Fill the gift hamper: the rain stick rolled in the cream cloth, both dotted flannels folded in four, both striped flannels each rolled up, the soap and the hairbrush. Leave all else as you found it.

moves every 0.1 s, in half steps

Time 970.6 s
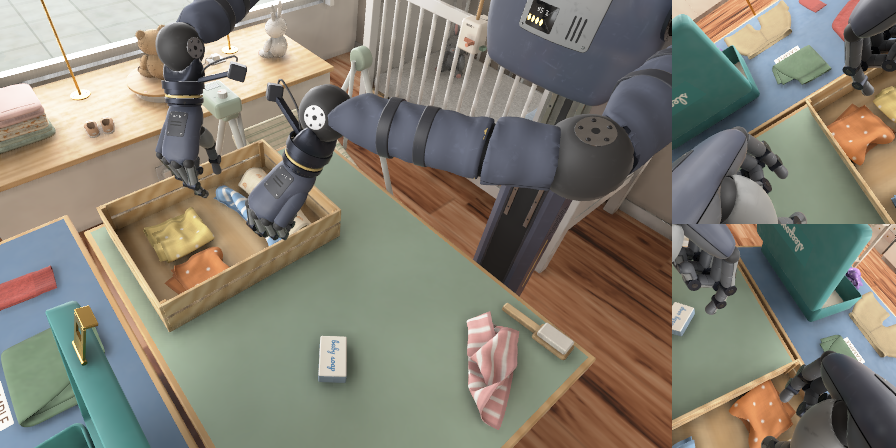C547 R446641405521597514472519406022t515522624i515573625m506544574r490540566l479540559e478571489 L479641379507596526577478561022t515478624i515427625m507456575r490460566l479461560e570582349

R553510521484494510500t500503500i500497500m500500499 L567514460493498505500t500498500m500500499
R563514525482494511500t500507499i500493499m500500498r500501498l500500499 L579518450493496507500t500493499i501507499m500500497r500500498l500499498e566508434
R569514526480494511500t500501500i500498500m501500500r500501500l500500501 L583522449493496507500t500499500i500502500m499500500r500500501l501500500
R569516526480494511500t500506499i500493499m500500499r500500499l500500499 L584524447493496505500t500494499i500506499m500500499r500500499l500500499
R565516525480494511500t500497501i500502501m500500501r500500501l500499501 L583524451493496505500t500503501i500497501m500500502r500500501l500500501
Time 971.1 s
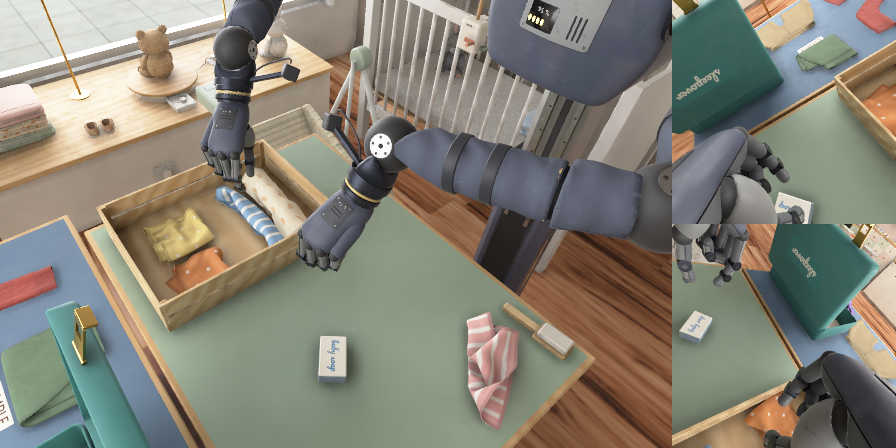C547 R462645410510599498476501403014t515527624i516568625m506544573r490541566l479540559e482572507 L499647366501598519575487564014t515474624i515432625m506457573r490460566l479461559e588585333

R563516525480492511500 L581524453495496505500e579506454
R561516524482492509500l500500501 L579526454495496503500i500497501
R559514522482494509500t500498500i499501500m500500501 L577526454495496503500
R556514519483494507500 L574528455495498505500
R554512519483494507500 L572528457495498505500
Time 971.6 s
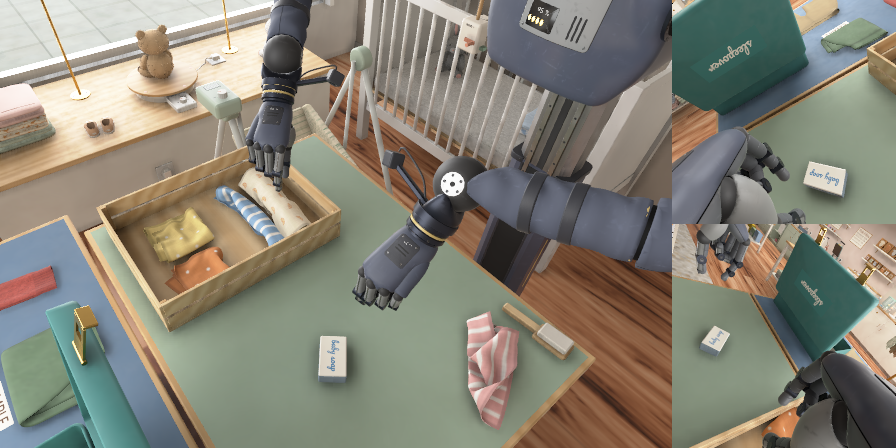C547 R477649416502598482483482403018t515524624i515570626m506544574r490541566l479539560e488574521 L520653354495599514574494567018t515476625i516430626m506457574r490460566l478461560e609587323

R550512518485494508500 L569526461495496503500e572500481
R548512516487494506500 L567528462497496504500e567496485
R544512515487494506500 L565530464497496504500
R540512513487494506500 L562530466498496502500
R538510512487496504500 L560528467498496502500
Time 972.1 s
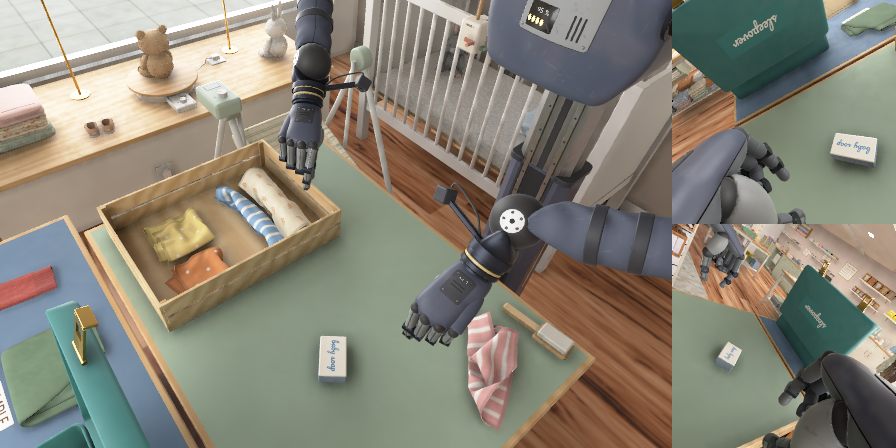C547 R489652420497595469490469406018t515524624i515570626m506544574r490541566l479539560e494579529 L537661344491599511572498570018t515476625i516430626m506457574r490460566l478461560e628588320

R535508510488496502500 L557530471
R531508509489496502500 L555530473500498502500
R529506507489494502500 L553530474500496502500
R529506507489496502500 L551530474500496502500e546496504
R527506507491496503500 L549532476500496502500e542494503
